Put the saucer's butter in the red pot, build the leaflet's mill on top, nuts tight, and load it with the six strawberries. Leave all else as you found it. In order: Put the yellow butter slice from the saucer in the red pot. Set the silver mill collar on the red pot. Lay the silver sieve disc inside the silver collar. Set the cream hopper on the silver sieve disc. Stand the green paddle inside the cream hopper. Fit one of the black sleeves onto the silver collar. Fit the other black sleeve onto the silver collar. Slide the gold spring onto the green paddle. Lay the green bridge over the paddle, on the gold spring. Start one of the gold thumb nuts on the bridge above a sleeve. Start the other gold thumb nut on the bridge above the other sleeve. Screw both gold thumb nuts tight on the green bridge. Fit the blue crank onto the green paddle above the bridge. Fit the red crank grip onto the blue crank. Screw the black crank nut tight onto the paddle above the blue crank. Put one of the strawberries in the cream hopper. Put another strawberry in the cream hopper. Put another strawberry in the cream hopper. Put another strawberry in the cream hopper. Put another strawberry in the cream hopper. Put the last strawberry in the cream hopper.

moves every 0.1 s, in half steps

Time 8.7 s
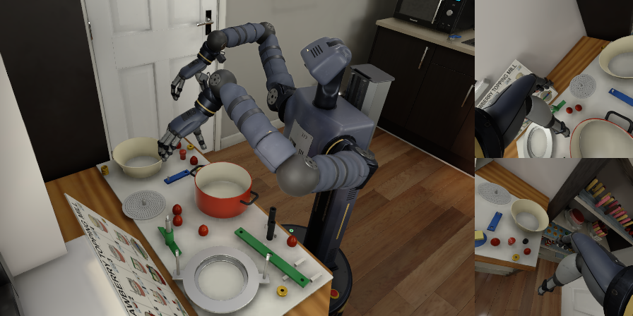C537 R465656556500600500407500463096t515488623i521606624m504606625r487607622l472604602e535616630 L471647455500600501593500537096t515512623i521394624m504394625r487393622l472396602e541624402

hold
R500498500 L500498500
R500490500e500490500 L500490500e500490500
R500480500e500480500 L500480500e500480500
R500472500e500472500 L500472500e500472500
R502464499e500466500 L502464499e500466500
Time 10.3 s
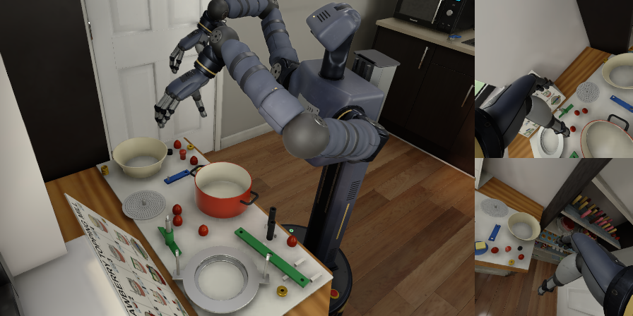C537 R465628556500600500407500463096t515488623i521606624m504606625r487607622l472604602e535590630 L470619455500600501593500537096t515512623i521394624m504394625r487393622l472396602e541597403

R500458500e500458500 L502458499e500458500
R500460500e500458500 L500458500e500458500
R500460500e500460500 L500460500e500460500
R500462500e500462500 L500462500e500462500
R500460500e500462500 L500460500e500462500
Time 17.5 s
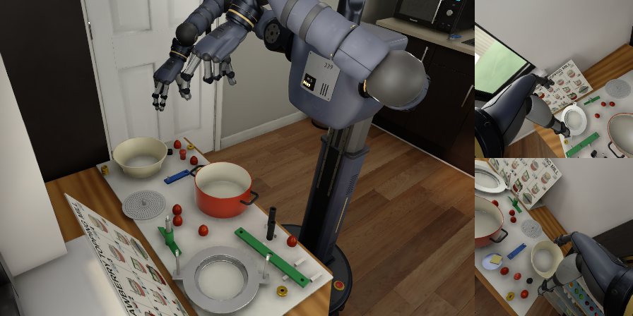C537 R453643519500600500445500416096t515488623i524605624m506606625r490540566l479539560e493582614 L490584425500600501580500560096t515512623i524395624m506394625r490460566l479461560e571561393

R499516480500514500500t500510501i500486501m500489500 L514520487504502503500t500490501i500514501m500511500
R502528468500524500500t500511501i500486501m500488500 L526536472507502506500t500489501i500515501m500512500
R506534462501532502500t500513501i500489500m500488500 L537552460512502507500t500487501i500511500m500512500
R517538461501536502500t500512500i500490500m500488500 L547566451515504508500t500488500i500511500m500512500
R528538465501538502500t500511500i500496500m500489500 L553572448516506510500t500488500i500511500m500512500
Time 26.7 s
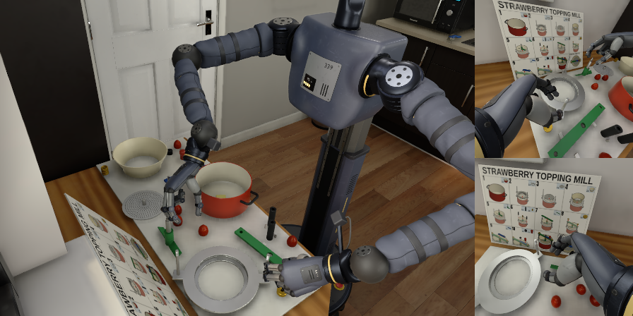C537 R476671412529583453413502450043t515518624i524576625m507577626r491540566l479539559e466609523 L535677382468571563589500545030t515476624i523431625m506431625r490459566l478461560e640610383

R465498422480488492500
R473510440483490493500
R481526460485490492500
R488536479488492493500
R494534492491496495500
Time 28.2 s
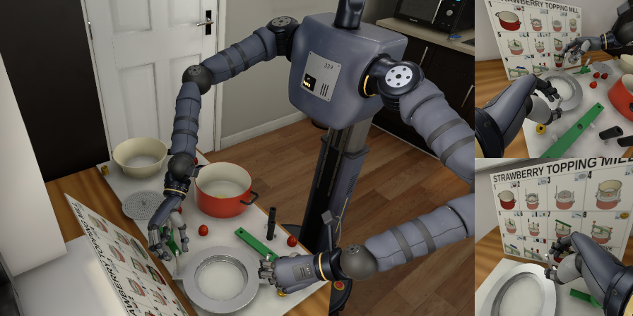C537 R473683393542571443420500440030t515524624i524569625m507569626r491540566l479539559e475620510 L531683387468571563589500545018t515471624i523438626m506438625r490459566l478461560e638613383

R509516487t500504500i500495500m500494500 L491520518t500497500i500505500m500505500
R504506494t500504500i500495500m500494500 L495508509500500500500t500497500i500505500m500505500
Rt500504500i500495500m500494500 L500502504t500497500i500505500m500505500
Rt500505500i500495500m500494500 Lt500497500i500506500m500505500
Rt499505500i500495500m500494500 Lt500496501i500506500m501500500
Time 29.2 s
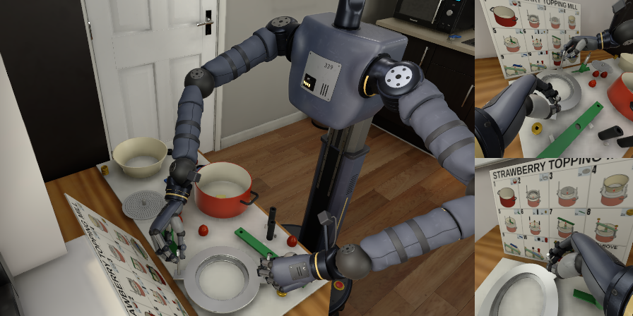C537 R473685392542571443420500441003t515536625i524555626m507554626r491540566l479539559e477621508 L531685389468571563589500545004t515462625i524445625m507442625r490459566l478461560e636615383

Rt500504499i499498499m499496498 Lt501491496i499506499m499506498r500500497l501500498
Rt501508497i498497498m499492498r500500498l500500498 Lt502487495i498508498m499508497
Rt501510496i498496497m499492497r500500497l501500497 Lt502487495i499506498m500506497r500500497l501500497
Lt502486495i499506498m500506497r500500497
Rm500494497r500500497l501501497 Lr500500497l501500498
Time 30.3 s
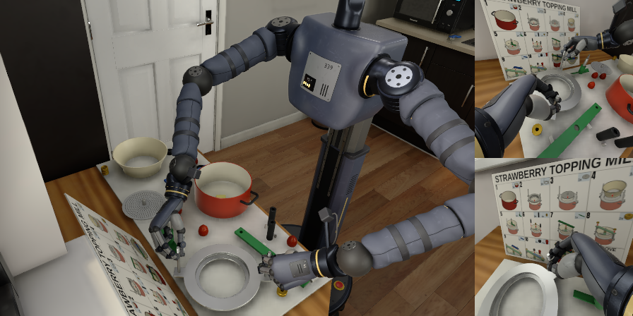C537 R473681392542571443419500441001t515537624i524554625m507553626r490540558l479540553e475618509 L530680389469571564590500544001t515461624i524448625m506444625r490459558l479460553e637613383

R502424523499502498500t501511496 L500426513500504500500r499499499l500499498
R501422539499504498500t502513496i499495498m499493497r500501499l500501499 L500422524500508500500e512460497
R501426557500506500500t502514495i499494498m499492496l500501499 L498426537500510500500
R502436574500508500500r500501499 L497436546500512500500r500499499l500499499
R504448587500510500500r499501499e470482585 L497450555500516500500
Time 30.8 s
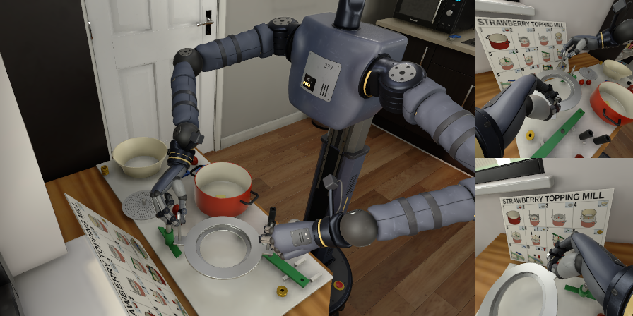C537 R473661404539571441417500445001t515537624i524554625m507553626r490541557l478542551e466611524 L530662397474571565593500538001t515461624i524448625m506444625r490458557l478459551e641604382

R504462596499512498500e476486589 L494460558500518500500
R503472600499512498500 L493472563500520500500
R505482604500512500500 L492480566500520500500
R506490606502512499500 L492488566502520499500
R507496607501512497500 L492492566502520499500
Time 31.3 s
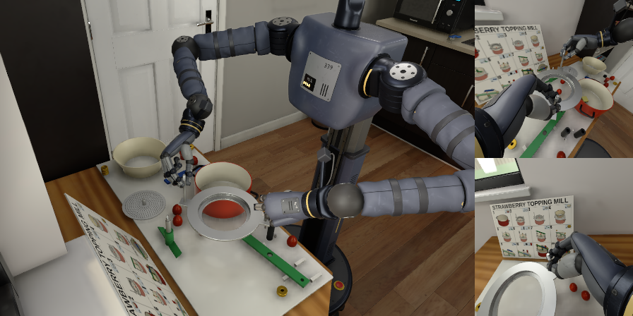C537 R474654431531571437410499456001t515537624i524554625m507552626r490542556l478542551e462610550 L529655414486571569598499520000t515461624i524448625m506444625r490457556l478458551e637604381

R507500607499512498500e510500599 L490496567501520502500
R509500607500512500500e515496597 L491498569501522502500
R511502606500512500500e521494596 L491498569500522500500
R511502606499512498500 L488498568500520500500
R511502606501512497500 L486498569500518500500e450508493
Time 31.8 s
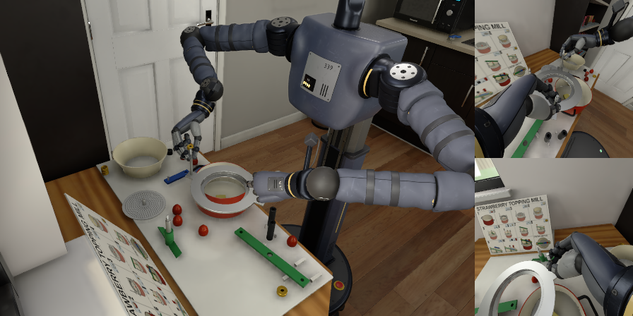C537 R475654459523571433406499467001t515537624i524554625m507552626r490542556l478542551e467609577 L526654432500571571600500501000t515461624i524448625m506444625r490457556l478458551e627607379

R511502606502514499500 L486500569500520500500t501487496i498506498r500499500e446506493
R511506601500512500500 L488502568500520500500
R512510590500510500500 L489508561500518500500
R508514563500508500500 L492514544501512502500
R506518535 L495518522501506502500
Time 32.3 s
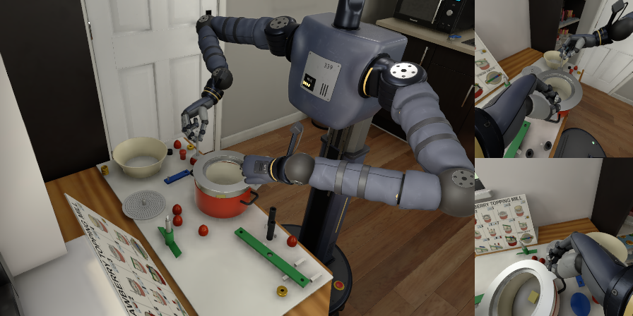C537 R477656484515571431402499478001t516537624i524554625m507552625r490542556l478542551e479605599 L523656449511571570599500484001t515461624i523448625m506444625r490457556l478458551e613611378

R503514512t500514495m499493497r500501500 L499510507
R501504502501500497500 L500502500
hold
R500498500500500500500
hold
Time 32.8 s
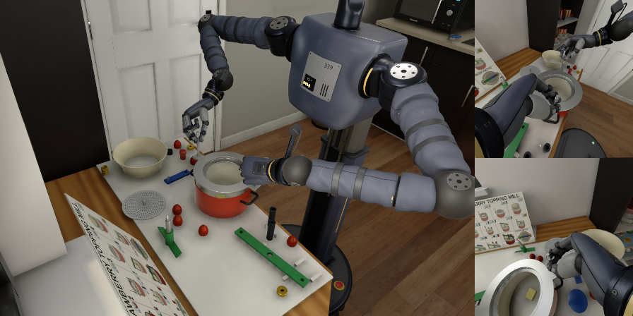C537 R478658486515571431402500478001t515537624i524554625m506552626r490543556l478542551e480605600 L523658450512570570599500484001t515461624i523447625m506444625r490457556l478458551e612612378

hold
R500504500498498501500 L500504500498500501500
R498510501 L499510503496498502500
R496514502496498502500 L500512504
R496512502 L500512504497498504500i499507496m499505498
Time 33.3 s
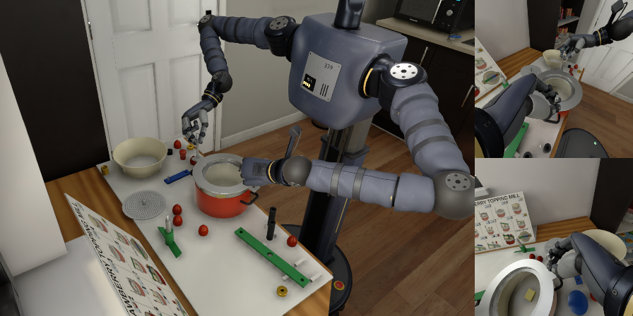C537 R477660486516570430403499477001t515537624i524554625m506552626r490543556l478542551e480605601 L522660450511572569599501484001t515461624i523447625m506444625r490457556l478458551e612612378

R498510501 L499510503
R500508500498500501500 L501508502
R500510500 L502510499
R501512502 L500512500
R501512502 L500512500
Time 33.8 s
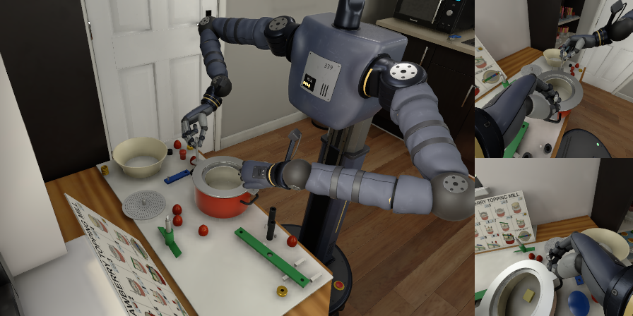C537 R477663486515569430403498477001t515537624i524554625m506552626r490543556l478542551e480607600 L522663451509572568599502485000t514461624i524448624m505444625r490457556l478458551e612613378

R500508500 L500510500
R500508500 L502508499
R501508502 L502508499
hold
hold
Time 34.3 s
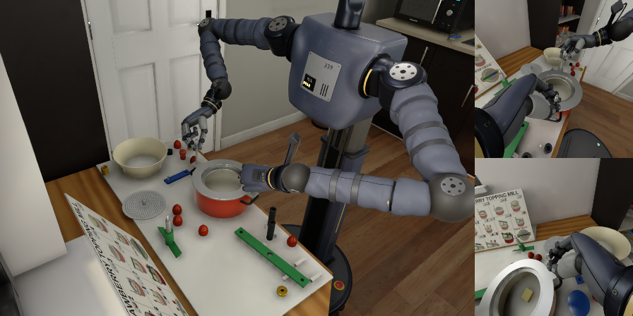C537 R477665486515569429403498477001t515537624i524554625m506552626r490543556l478542551e480608600 L522665450509573568599502485000t514461624i524448624m505444625r490457556l478458551e612615379

R500500500
hold
R500502500t500511496i499496498m500496498 L500502500t501491497i498505498
Rt500504499i500499499m500498499 L501502502t500497499i499502499m500502499
R501502497t500499500i500501500m500501500 L501502502t500501500i500499500m500499500
Rt500498500i500502500m500502500 Lt500502500i501498500m500498500
R500500500t500497500i500503500m500504500 Lt500503500i501497500m500496500
R499498503t500496500i500504500m500505500 L499498498t500504500i500495500m500495500
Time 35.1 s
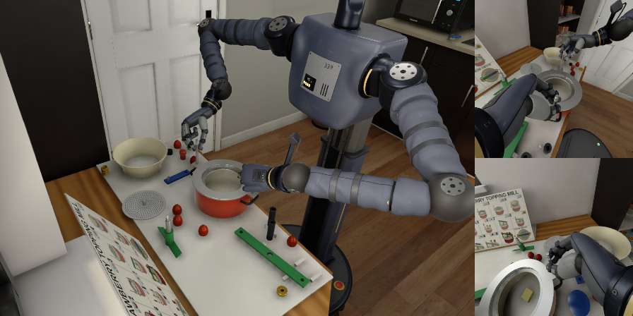C537 R477666486515569429403498477006t515534624i524556625m506554626r490543556l478542551e480608600 L522666451509573568599502485005t514463624i524446624m506442625r490457556l478458551e612615379

R500496504t500489500i500512500m500515500r500499502l501498502 L500494496t500512500i500487501m500488500r500502503l500502503
R499488512i500513501m500515500r500498506l501497503 L499488489t501519500i500479501m500481500r500501503l500501503
R496480520r500499504l500499504 L499480483t501521500i500477501m500480500r500502506l501502506
R494470529501500502500r500499503l500499503 L496470473m501487500r500501503l501501503
R494462534r500500502 L495464467l501502504
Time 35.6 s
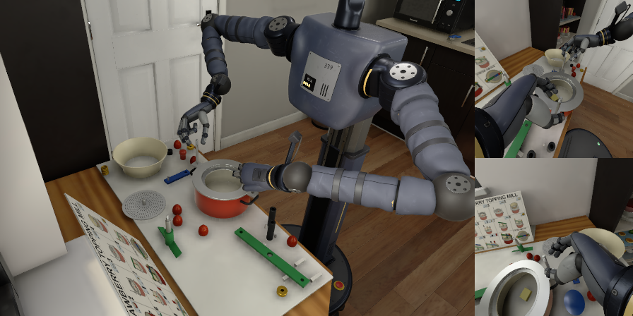C537 R476661490515569430403498477031t515524624i524570626m506570625r490541561l478540555e483604604 L522661447509572568599502485051t515486625i524421625m506419625r490459561l478460556e613613378

R492460521504500500500l501500502 L496464473496504500500i500497500r500500502l501501503
R490464502509498500500r500500502l501500502 L503470483490510502500e496476495
R476470483512496503500r500500502 L508470480484518508500r500500502l500500502
R460478468515496504500r500500502l500500502 L516466473480524509500r500500502
R441494451515498504500r500500502e453510447 L521466466478526510500r500500502
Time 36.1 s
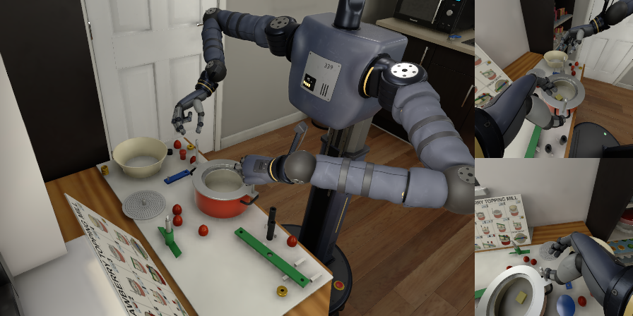C537 R470653489515576436403498475032t515523624i524570626m506571625r490541564l479539558e483600605 L524653440513580558596504473056t515488624i524418625m506418625r490459564l479461559e615607377

R426510438512498503500l500500502e445512431 L524470462477524513500
R419518432512498503500 L526472461478524515500r500501501
R416520431512498503500r500499501 L526472461479526512500
R416520431512498503500 L526472461479526512500
R416520431512498506500e460504417 L528472460477526513500
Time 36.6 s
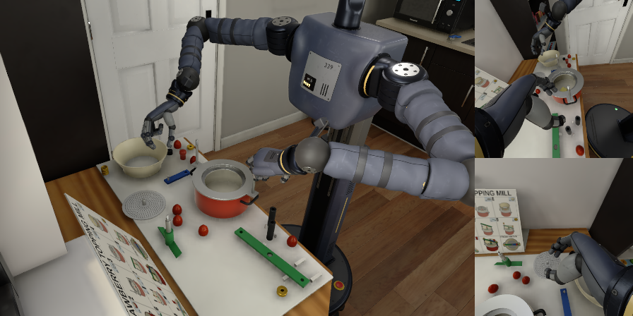C537 R449658472515583446404499472032t515523624i524570626m506571625r490540566l478539560e469604584 L531645428514592537586507450056t515488624i524418625m506418625r490460566l479461559e620602377

R417520433512498506500e465498413 L528472460477526513500
R421522436513498505500 L528472460477524513500
R439530447518498505500 L528472460480524514500
R461536459521496508500 L528474462480526514500
R491546477527494509500 L528472462477526513500
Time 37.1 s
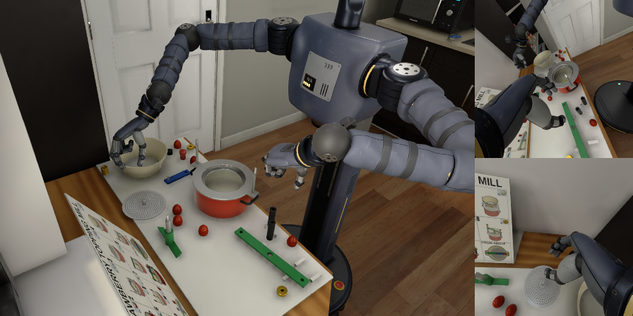C537 R431665456512591460405499468032t515523624i524570626m506571625r490540566l478539560e462604561 L538638417507599514571505430056t515488624i524418625m507418625r490460566l479461559e627598378

R514554493530494512500 L529474464479524512500
R528564502532494511500e496508451 L522480472485518510500
R529574506534494510500 L515486480489512505500
R523580502532494511500 L506494488493506503500
R518582500529494510500 L500498496498502501500
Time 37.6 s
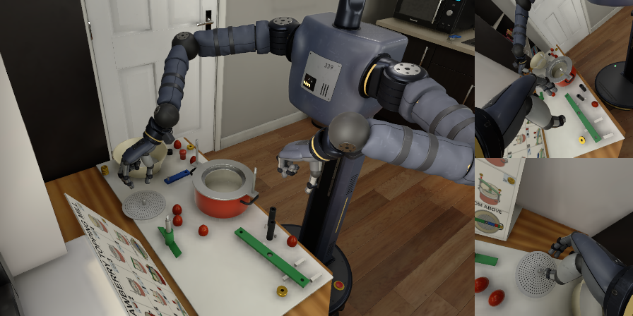C537 R436684457504599489407500462032t515523624i524570626m506571625r490540566l478539560e462608548 L543633409500600500560500420056t515488624i524418625m507418625r490460566l479461559e632596379

R509562500521496508500
R504538500512498506500 L501500502
R500516500
hold
R500498500500500500500
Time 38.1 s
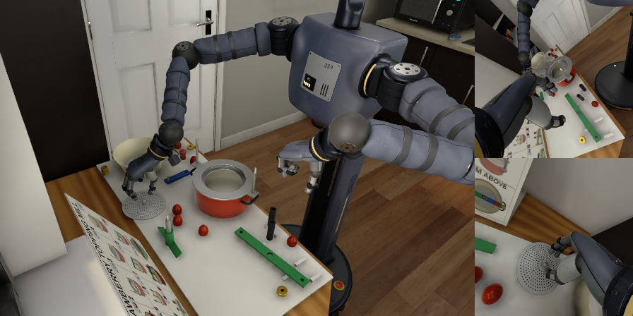C537 R437693457500600500408500461032t515523624i524570626m506571625r490540566l478539560e463612542 L543633409500600500559500420056t515488624i524418625m507418625r490460566l479461559e632596379

R502500499
hold
hold
hold
R501506502t500505500i499493500m500495500
R501514502e500500496
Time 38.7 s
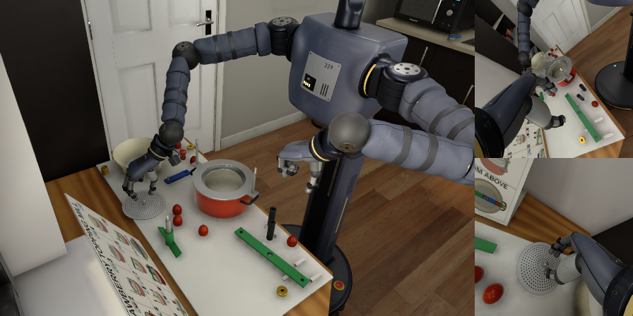C537 R437694457500600500408500461030t515524624i524569626m506570625r490540566l478539560e463613542 L543633409500600500559500420056t515488624i524418625m507418625r490460566l479461559e632596379

R501524502t500505500i500493500m500495500
R498530501t500505500i500493499m500494500
R501528502t500504500i500493500m500495500
R500518500t500504500i500493500m500494500
R500510500t500504500i500494500m500494500
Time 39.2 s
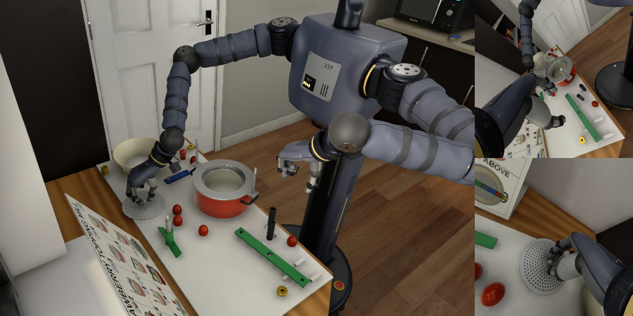C537 R437700458500600500408500461013t515531624i524557626m506561626r490540566l478539560e464616540 L543633409500600500559500420056t515488624i524418625m507418625r490460566l479461559e632596379

Rt500505500i500493500m500494500
Rt500505500m500494500
Rt500501500i500497499m500494500
Rt500503499i499496499m500498499
Rt501508497i499495498m499497497r500501498l501500498
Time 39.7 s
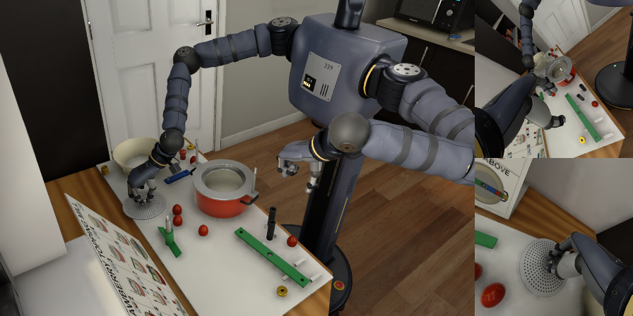C537 R437701457500600500408500461005t515533625i524552626m507554626r490540566l478539560e464616540 L543633409500600500559500420056t515488624i524418625m507418625r490460566l479461559e632596379

Rt501510497r500500497
Rt500508498i499497499l501500497
R500498500m500497499r500500497
Rr500500497l500500497
Rt501506498r500500497
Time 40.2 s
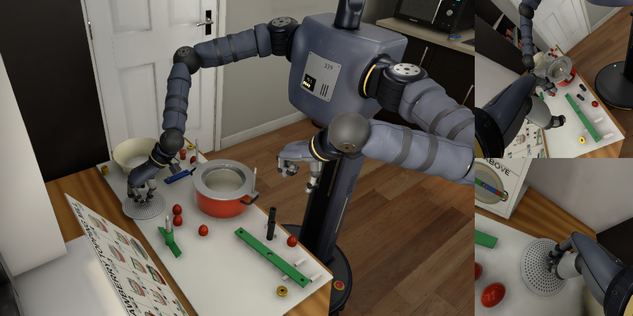C537 R438701457500600500408500461003t515535624i524551626m506556626r490540561l479539555e464616540 L543633409500600500559500420056t515488624i524418625m507418625r490460566l479461559e632596379

R500496500i499496498m500496498r500500497l500501498
R500488500t501507498r500501498l500501498
R500474500500498500500
R503452501500494500500m500496498r500501499l500501499
R505430502500490500500r500501499l500501499e489458523
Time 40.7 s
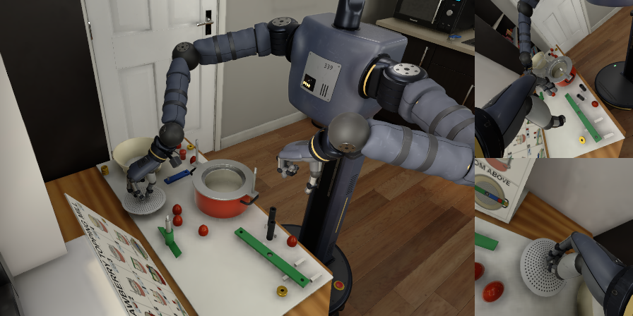C537 R438693458500600500409500458003t515535624i524551625m506556625r490541559l478540553e463613542 L543633409500600500559500420056t515488624i524418625m507418625r490460566l479461559e632596379

R512410503500486500500t501508498m500495498r500501498l500501499e487444524
R521402503502482499500l500501499
R533402504502480499500r499501498l500501499
R543404506500480500500
R555412509500482500500e498454532
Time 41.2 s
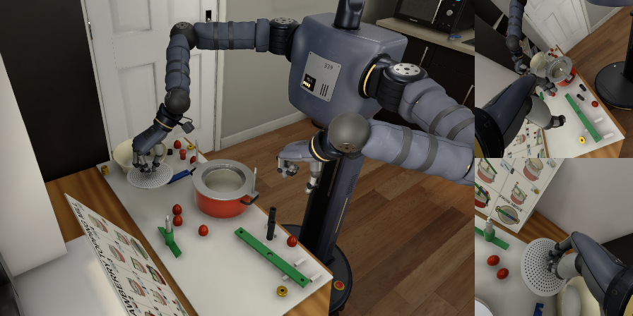C537 R446668459499600500418499443003t515536624i524551625m507556626r490542556l478542552e461599551 L543633409500600500559500420056t515488624i524418625m506418625r490460566l479461559e632596379

R565422511500482500500e499454525
R577434512501480497500
R586444512501480497500
R593454513500482500500
R598464515500484500500
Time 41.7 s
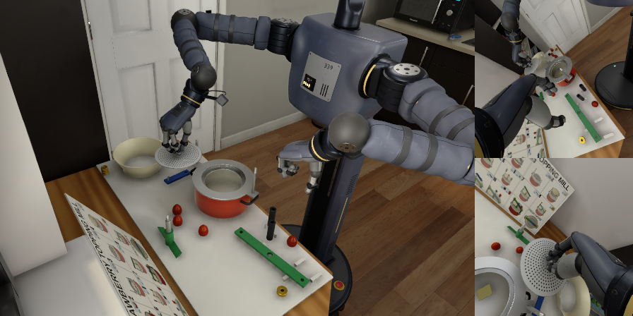C537 R469652463499600500429499430002t515536624i524551625m507556626r490542556l478542551e461591556 L543633409500600500559500420056t515488624i524418625m507418625r490460566l479461559e632596379

R600476514502484499500e498484496
R600488514502482499500e499488485 Le501494502
R593506513502480499500e498502481
R583526511499480498500t502509497r500501499l500500499e499518479
R568554512499480498500e498532481
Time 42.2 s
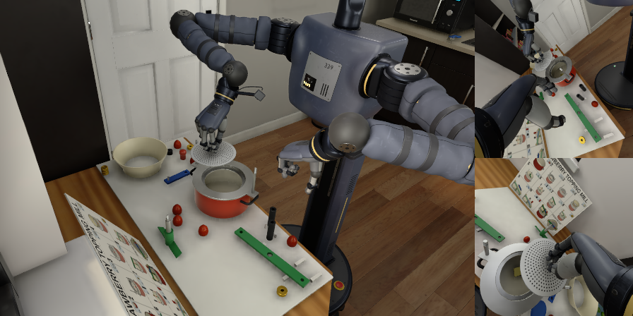C537 R494654466500600500442500418002t515536624i524551625m507556626r490543556l478542551e461590552 L543633409500600500559500420056t515488624i524418625m507418625r490460566l479461559e632596379

R551572509500478500500
R534580506500480500500
R520578504499484498500
R507558501499490498500
R501536502500494500500
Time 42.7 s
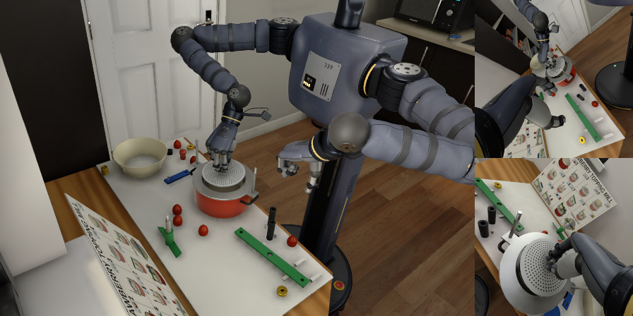C537 R500672468500600500455500411002t516536624i525551625m507556626r490543556l478542551e461603551 L543633409500600500559500420056t515488624i524418625m507418625r490460566l479461559e632596379

R500516500
Re500496496
R500498500t501508498m499494497l501500500
hold
hold
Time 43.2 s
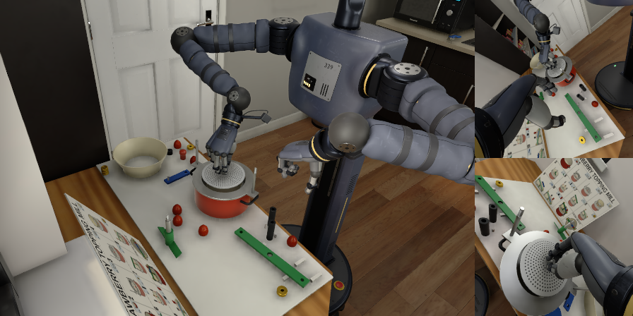C537 R500674468500600500456500410002t516536624i525551625m506555625r490543556l478542551e461603551 L543633409500600500559500420056t515488624i524418625m507418625r490460566l479461559e632596379

R501502502499500503500
R503506501497500504500
R504508500495500504500
R503506501495500504500
R503508501
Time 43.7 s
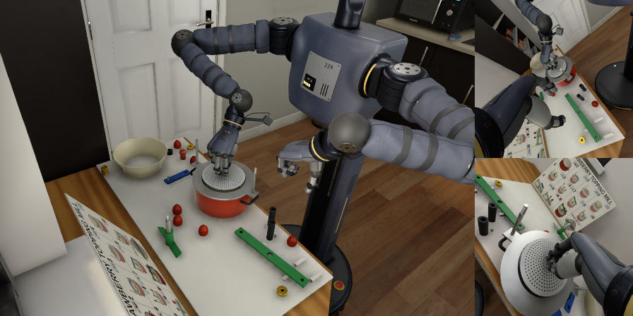C537 R500675468497600497456496411002t516536624i525551625m506555625r490543556l478542551e462606551 L543633409500600500559500420056t515488624i524418625m507418625r490460566l479461559e632596379

R501508502
R501510502
R500512500
R500512500t500508497
R500510500
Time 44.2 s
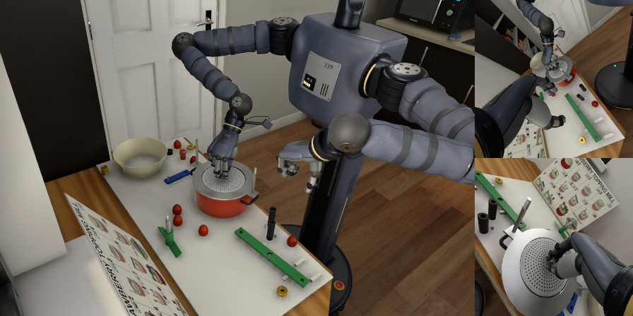C537 R500678468497600497456496411002t516536624i525551625m506555625r490543556l478542551e462608551 L543633409500600500559500420056t515488624i524418625m507418625r490460566l479461559e632596379

R500510500
R500508500
R500504500
hold
hold
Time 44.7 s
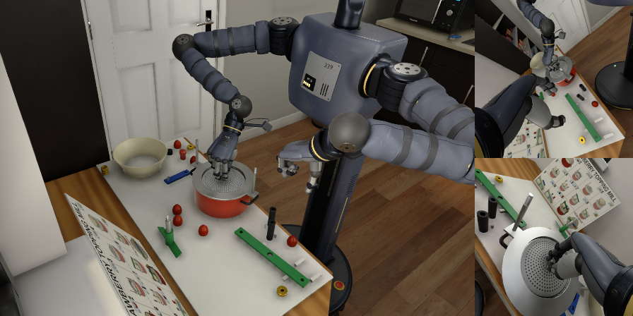C537 R500680468497600497456496411002t516536624i525551625m506555625r490543556l478542551e462609551 L543633409500600500559500420056t515488624i524418625m507418625r490460566l479461559e632596379

R501502502t499506498i499497499m500496498 L490504502500498500500t500502500i500498500m500498500
Rt500502500i500499500m500499500 L478512504500496500500
Rt500499500i500501500m500501500 L456522505500492500500
Rt500498500i500502500m500502500 L435532509500488500500
R500498500t500497500i500504500m500503500 L421540511500486500500
